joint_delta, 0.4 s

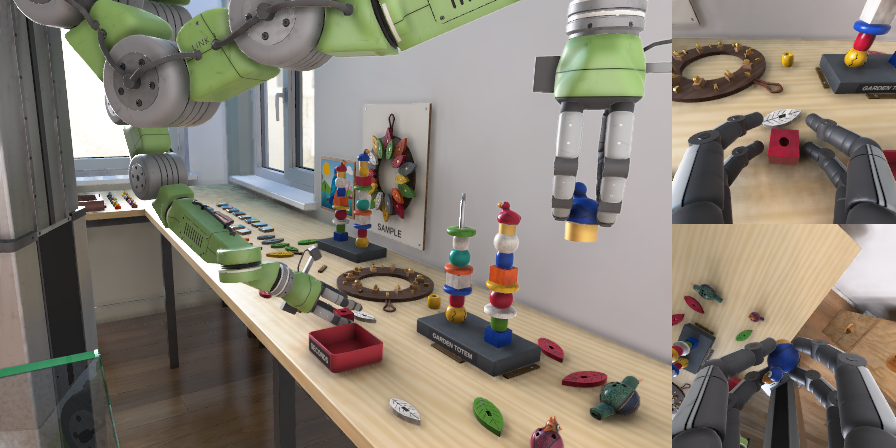R joints 26 45 55 11 123 144 -142, 602 -451 1108, 0 0 -100, -51 -86 0, 17, tips 19 -15 144, 18 18 145, -18 13 144, -18 -17 145. L joints -48 -39 52 57 94 73 -12, 449 90 792, 81 30 -50, 34 -94 0, 46, tips 18 31 147, 18 -31 146, -18 -31 146, -18 31 147. Torso joints 756. Base. Camera 325 -881 1191, 10 97 -22, 99 -11 1

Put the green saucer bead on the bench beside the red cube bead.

R500492498508503496503485t500506498i500483493m500495498r500516493 L499496504508502505491508t500506500i500494500m500494500r500506500 T506 B500500500
